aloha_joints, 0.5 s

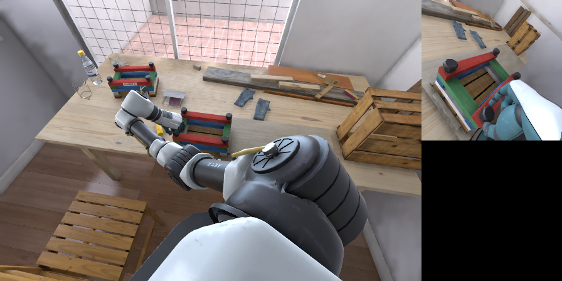R joints 37 3 54 -29 -113 122, 481 -355 161, 0 -1 -100, -65 -76 0, 19, tips 11 23 124, 17 71 125, 7 45 63, -10 43 56, -22 41 51. Torso joints 450. Base. Head -51 54. Camera 39 -60 793, 37 -45 -81, -77 -64 0
[0.654, 0.054, 0.944, -0.499, -1.979, 2.133, 0.20, 0.011, 0.023, 0.124, 0.017, 0.071, 0.125, 0.007, 0.045, 0.063, -0.010, 0.043, 0.056, -0.022, 0.041, 0.051, 0.450, 0.000, 0.000, 0.000, -0.882, 0.939]

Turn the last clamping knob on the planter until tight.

[0.522, 0.039, 1.223, -0.619, -1.898, 1.727, 0.42, 0.015, 0.009, 0.124, 0.016, 0.084, 0.125, 0.007, 0.043, 0.073, -0.010, 0.041, 0.062, -0.021, 0.039, 0.058, 0.450, 0.000, 0.000, 0.000, -0.882, 0.939]
